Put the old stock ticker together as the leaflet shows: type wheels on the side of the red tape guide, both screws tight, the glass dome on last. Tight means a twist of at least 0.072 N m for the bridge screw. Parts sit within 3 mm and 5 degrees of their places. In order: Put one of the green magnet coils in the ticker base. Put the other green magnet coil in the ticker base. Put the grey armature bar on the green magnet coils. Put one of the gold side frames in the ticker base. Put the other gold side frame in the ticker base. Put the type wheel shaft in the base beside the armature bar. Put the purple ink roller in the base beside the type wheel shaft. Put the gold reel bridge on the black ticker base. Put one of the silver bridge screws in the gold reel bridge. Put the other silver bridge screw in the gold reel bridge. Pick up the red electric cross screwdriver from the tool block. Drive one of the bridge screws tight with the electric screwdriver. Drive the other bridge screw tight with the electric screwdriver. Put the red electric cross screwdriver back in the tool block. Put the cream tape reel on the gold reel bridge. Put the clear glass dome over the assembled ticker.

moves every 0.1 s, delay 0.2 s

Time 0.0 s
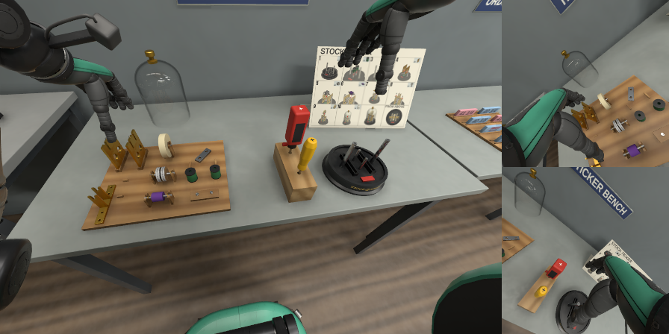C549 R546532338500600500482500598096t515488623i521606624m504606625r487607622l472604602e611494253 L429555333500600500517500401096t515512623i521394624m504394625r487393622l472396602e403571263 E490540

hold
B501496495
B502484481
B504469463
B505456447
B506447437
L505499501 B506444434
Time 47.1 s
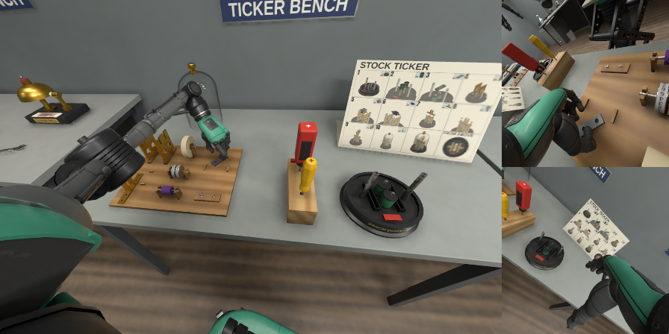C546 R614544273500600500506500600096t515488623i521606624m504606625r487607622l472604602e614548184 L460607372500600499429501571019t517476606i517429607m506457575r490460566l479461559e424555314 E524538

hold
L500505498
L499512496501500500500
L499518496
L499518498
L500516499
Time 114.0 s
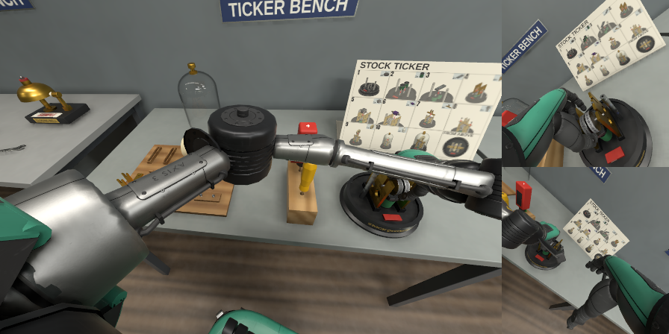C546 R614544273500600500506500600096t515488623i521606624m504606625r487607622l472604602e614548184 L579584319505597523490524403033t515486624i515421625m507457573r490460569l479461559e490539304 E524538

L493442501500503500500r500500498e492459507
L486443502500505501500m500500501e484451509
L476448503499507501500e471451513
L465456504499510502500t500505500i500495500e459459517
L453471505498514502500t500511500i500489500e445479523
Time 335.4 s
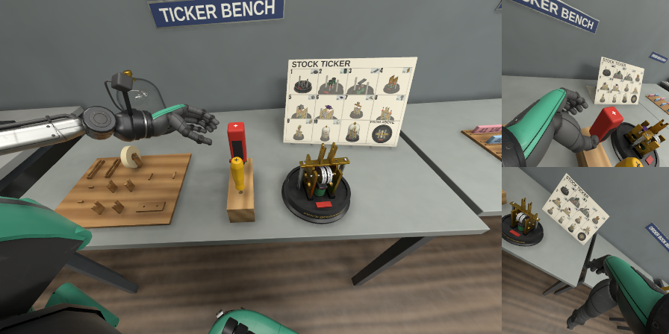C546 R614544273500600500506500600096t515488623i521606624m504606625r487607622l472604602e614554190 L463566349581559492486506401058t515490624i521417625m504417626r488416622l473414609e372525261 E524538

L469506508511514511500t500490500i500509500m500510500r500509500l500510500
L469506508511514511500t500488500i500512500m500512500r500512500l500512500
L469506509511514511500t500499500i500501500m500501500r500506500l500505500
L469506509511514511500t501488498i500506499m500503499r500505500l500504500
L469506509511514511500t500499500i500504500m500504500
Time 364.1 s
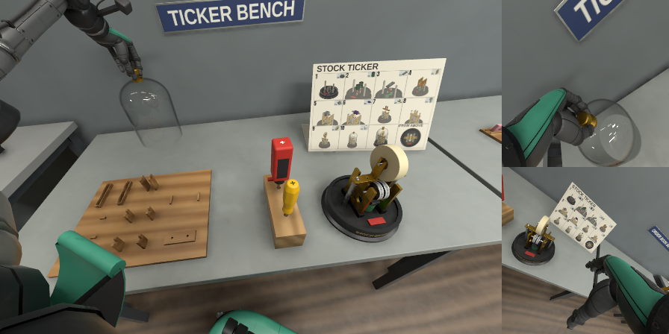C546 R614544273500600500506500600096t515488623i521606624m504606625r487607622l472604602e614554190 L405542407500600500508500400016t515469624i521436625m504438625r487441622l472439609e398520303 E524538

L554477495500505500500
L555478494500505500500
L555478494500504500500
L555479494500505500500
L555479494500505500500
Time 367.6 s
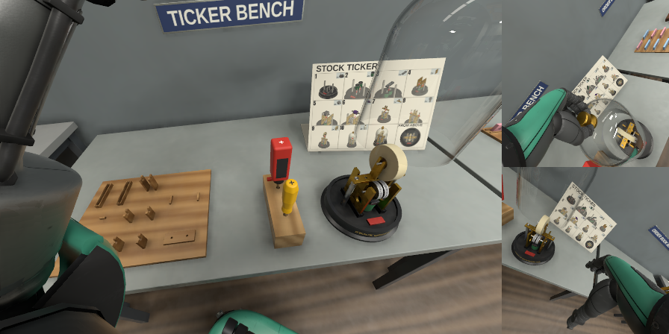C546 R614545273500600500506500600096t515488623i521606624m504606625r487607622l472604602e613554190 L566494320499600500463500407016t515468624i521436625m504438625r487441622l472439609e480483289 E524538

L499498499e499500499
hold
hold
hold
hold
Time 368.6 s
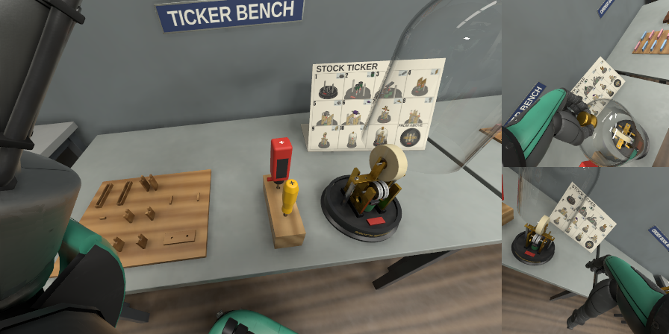C546 R614545273500600500506500600096t515488623i521606624m504606625r487607622l472604602e614554190 L567494319500600500463500407016t515468624i521436625m503438625r487441622l472439609e480483289 E524538

hold
hold
L497508502
L496520505500500501500
L496530507
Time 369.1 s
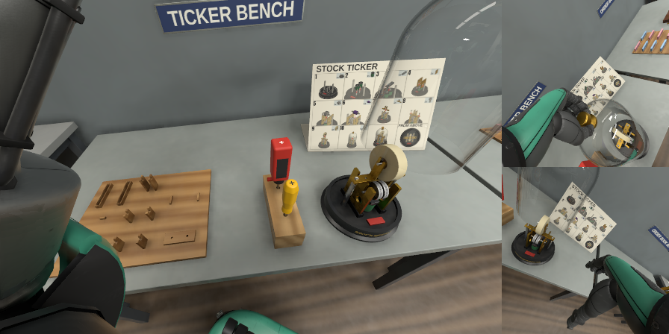C546 R614545273500600500506500600096t515488623i521606624m504606625r487607622l472604602e614554190 L567495319500600500463500407016t515468624i521436625m503438625r487441622l472439609e480483290 E524538

L497533506499500501500
L498535504e489510516
L500535502498500500500e491511514
L500534501498500500500e493510512
L500534501498500501500e495512511
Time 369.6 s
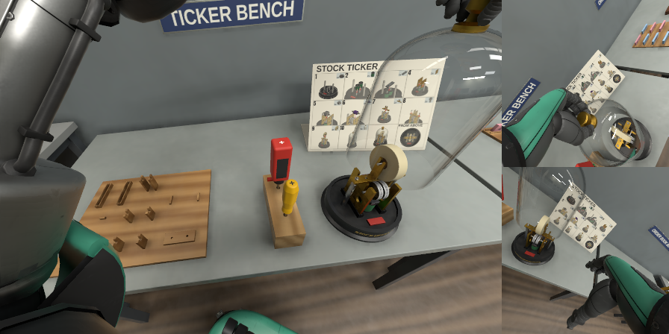C546 R614545273500600500506500600096t515488623i521606624m504606625r487607622l472604602e614554190 L566512322499600499463498407016t515468624i521436625m503438625r487441622l472439609e474489299 E524538

L499534502498500501500e495512511
L499535502497500500500t500482494m501507497e496513511
L500534502e496512510
L500533502498500500500e498513509
L500526502498500501500e500512507
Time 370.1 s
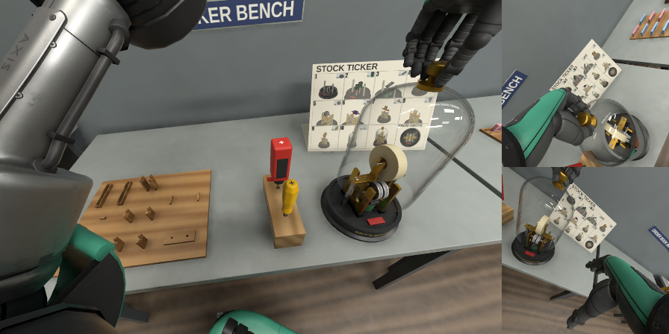C546 R614544273500600500506500600096t515488623i521606624m504606625r487607622l472604602e614554190 L566531323498600495463495407016t515469624i521436625m503438625r487441622l472439609e472495304 E524538

L499520501e500509505
L499510500e499505503
L499503500e499501501
Le500500500
hold
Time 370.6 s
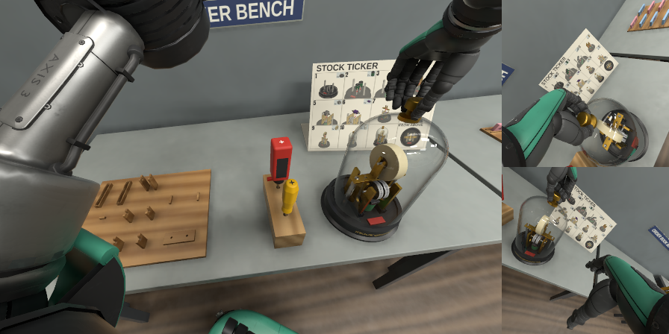C546 R614544273500600500506500600096t515488623i521606624m504606625r487607622l472604602e614554190 L566542324498600493463492407016t514469624i521437625m504438625r487441622l472439609e472499307 E524538

hold
L500498498
L499499496
L498500495
L498500496
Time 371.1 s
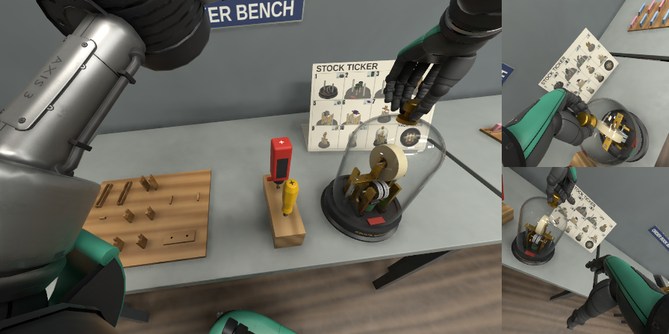C546 R614544273500600500506500600096t515488623i521606624m504606625r487607622l472604602e614554190 L566543324498600493463492407016t514469624i521437625m504438625r487441622l472439609e472499307 E524538

L499500498
L500501499
L500501500
hold
hold
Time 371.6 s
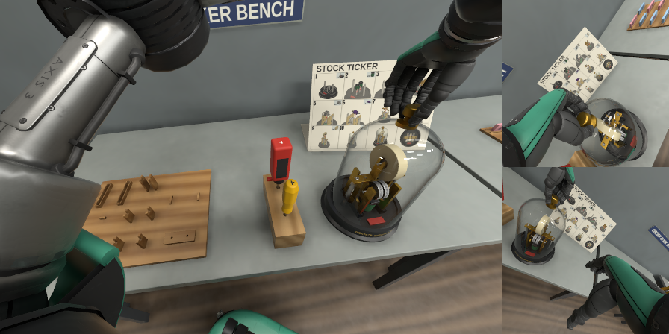C546 R614544273500600500506500600096t515488623i521606624m504606625r487607622l472604602e614554190 L566545323498600493463492407016t514469624i521437625m504438625r487441622l472439609e472500307 E524538

L499497500
L499497502
L499497504t502482494
L500497505
L500497505
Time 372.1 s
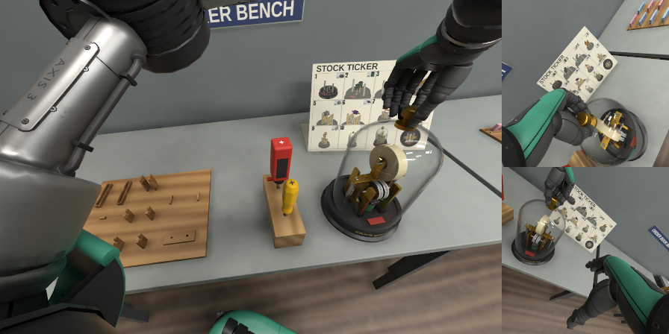C546 R614544273500600500506500600096t515488623i521606624m504606625r487607622l472604602e614554190 L566545324498600493463492407016t514469624i521437625m504438625r487441622l472439609e471500308 E524538

L500497504
L499497502
L499498501
L499499500
L499500499
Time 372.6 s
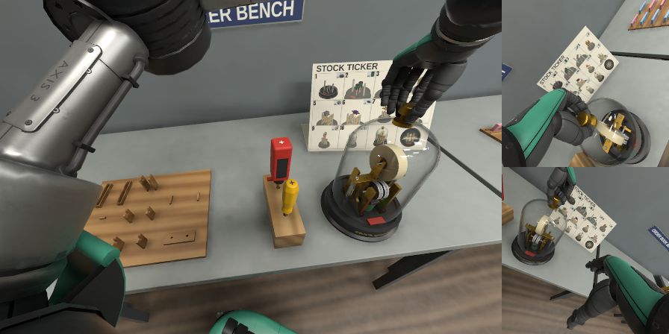C546 R614544273500600500506500600096t515488623i521606624m504606625r487607622l472604602e614554190 L566545326498600493463492407016t515469624i521437625m504439625r487441622l472439609e471501308 E524538

L499500496501500500500
L499500494502500500500
L500500493502500500500
L500500494502500500500
L499500493502500500500e500496498
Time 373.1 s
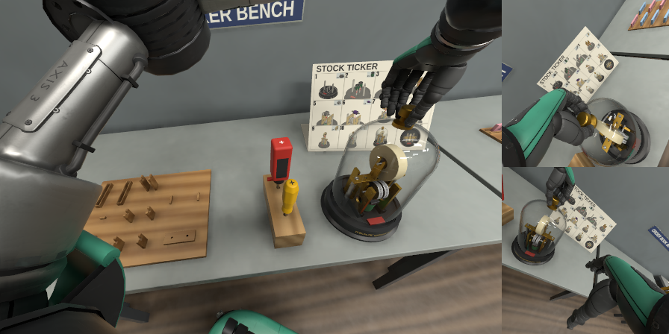C546 R614544273500600500506500600096t515488623i521606624m504606625r487607622l472604602e614554190 L566546324498600495463494407016t515469624i521437625m504439624r487441622l472439609e471500308 E524538

L499500493502500500500e500496498
L499500493502500500500e500496498
L499500494502500500500e499496498
L499500494502500500500
L500501494
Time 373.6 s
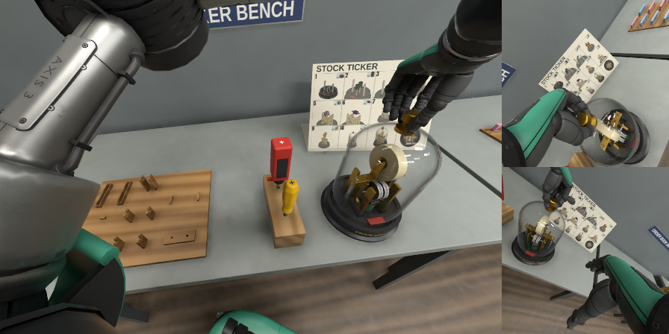C546 R614545273500600500506500600096t515488623i521606624m504606625r487607622l472604602e614554190 L566547321498600499463498407016t515469624i521437625m504439624r487441622l472439609e471499307 E524538

hold
hold
hold
L500498500500500500500
hold
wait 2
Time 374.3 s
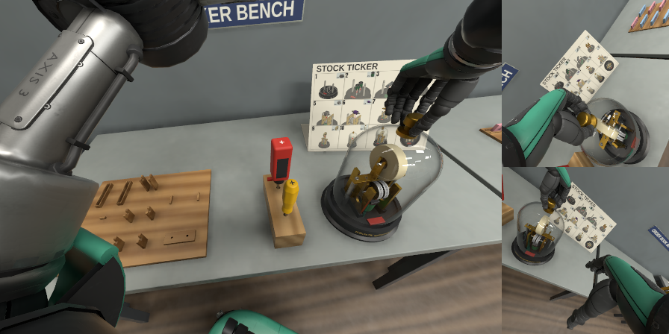C546 R614544273500600500506500600096t515488623i521606624m504606625r487607622l472604602e614554190 L566547320498600501463500407016t515469624i521437625m504439624r487441622l472439609e472498307 E524538

L500500500t501484495i500509497m501505499
Lt500493498i500504499m500502499
Lt500501500i500499500m500499500
Lt500501500r500499500l500499500
Lt500501500i500498500m500498500r500497500l500497500
L499499499t500502500i500498500m500497500r500497500l500497500
Lt500505500i500496500m500494501r500494500l500494500
Lt500509500i500491500m500489501r500490500l500490500
Lt500507500m500489500r500490500l501490500
L500500500i500496500m500495500r500492500l500492500
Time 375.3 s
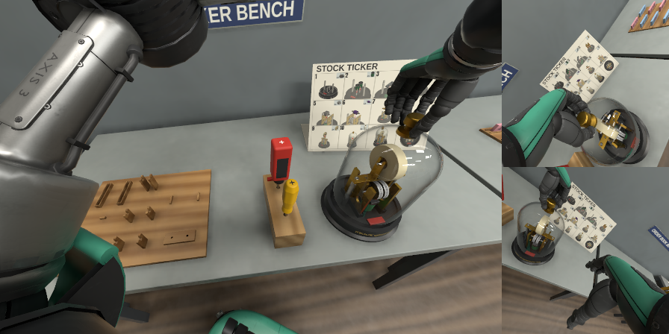C546 R614544273500600500506500600096t515488623i521606624m504606625r487607622l472604602e614554190 L566547320498600500463500407027t515474624i521432625m504433625r487436622l472434610e472498307 E524538

L500499500
L500492500
L500482499
L498469498
L495461496
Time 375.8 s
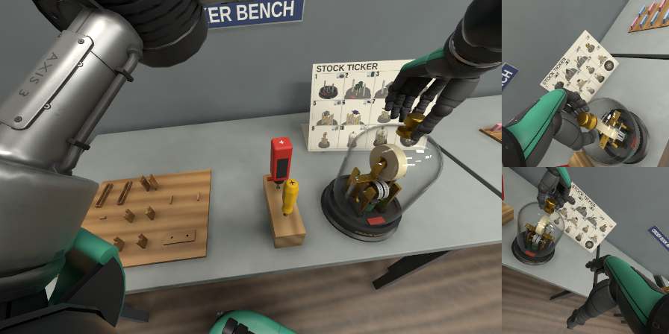C546 R614544273500600500506500600096t515488623i521606624m504606625r487607622l472604602e614554190 L566545320498600500463500407039t515480624i521426625m504426625r487426622l472424610e472497306 E524538

L486460490e488481493
L475467483
L465480476
L461493472t500502500i500498500m500498500r500498500l500498500
L462503473t500505500i500495500m500495500r500495500l500495500
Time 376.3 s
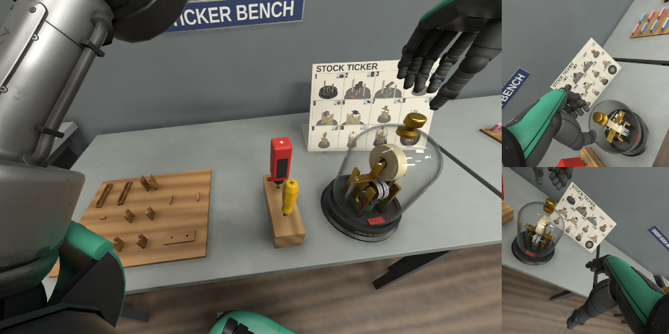C546 R614545273500600500506500600096t515488623i521606624m504606625r487607622l472604602e614554190 L559528315498600501463500407039t515480624i521426625m504426625r487426622l472424610e464490304 E524538

L467508476
L475511483e480499503
L485512489e488500502
L493509494e495500501
hold
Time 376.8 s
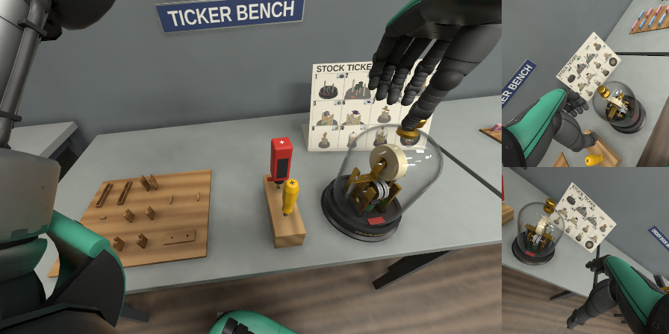C546 R614544273500600500506500600096t515488623i521606624m504606625r487607622l472604602e614554190 L543531304499600501463500407048t514485624i521422625m504421625r487421622l472419610e452489306 E524538

hold
hold
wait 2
L500500501
hold
hold
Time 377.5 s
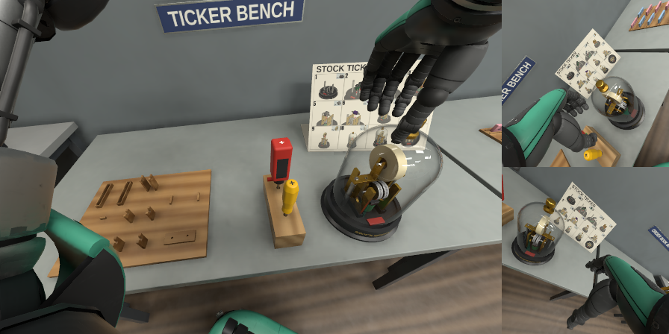C546 R614545273500600500506500600096t515488623i521606624m504606625r487607622l472604602e614554190 L542533303498600500463500407049t514485624i521422625m504421625r487421622l472419610e452489307 E524538

L500500500
hold
hold
hold
hold
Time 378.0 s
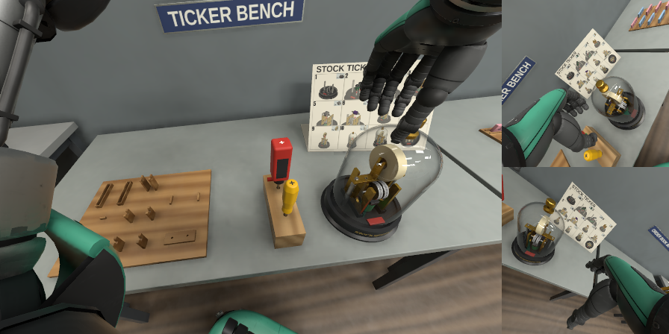C546 R614545273500600500506500600096t515488623i521606624m504606625r487607622l472604602e614554190 L542533303498600500463500407049t514485624i521422625m504421625r487421622l472419610e452489307 E524538

hold
hold
hold
hold
hold
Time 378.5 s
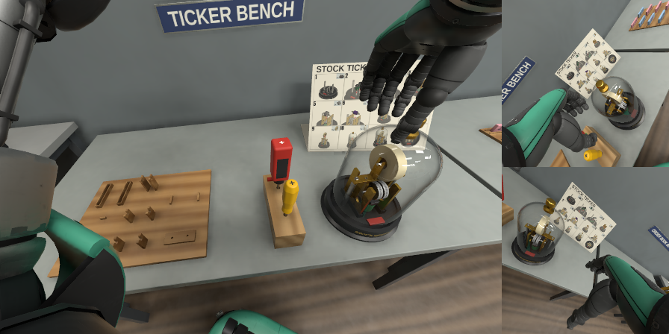C546 R614545273500600500506500600096t515488623i521606624m504606625r487607622l472604602e614554190 L542533303498600500463500407049t514485624i521422625m504421625r487421622l472419610e452489307 E524538

done
